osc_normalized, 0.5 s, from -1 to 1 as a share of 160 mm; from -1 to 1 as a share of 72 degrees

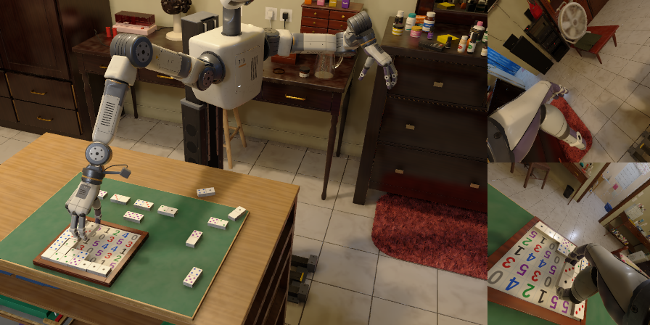R 171 -826 887, -1 -2 -100, 25 -97 2, 55, tips 15 12 124, 24 82 126, 7 82 125, -10 42 56, -22 42 51. L 569 213 1110, 0 0 -100, -100 0 0, 96, tips 15 12 123, 21 -106 124, 4 -106 125, -13 -107 122, -28 -104 102. Base. Camera 1151 -1399 1814, -50 67 -55, 80 60 2

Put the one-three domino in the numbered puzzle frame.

[-0.014, -0.055, -0.117, -0.001, 0.002, 0.029, 0.15, 0.000, 0.000, 0.000, 0.000, 0.000, 0.000, 0.000, 0.000, 0.000, 0.000, 0.000, 0.000, 0.000, 0.000, 0.000, 0.000, 0.000, 0.000, 0.000, 0.000, 0.000, -1.00, 0.000, 0.000, 0.000, 0.000, 0.000, 0.000, 0.000, 0.000, 0.000, 0.000, 0.000, 0.000, 0.000, 0.000, 0.000, 0.000, 0.000, 0.000]
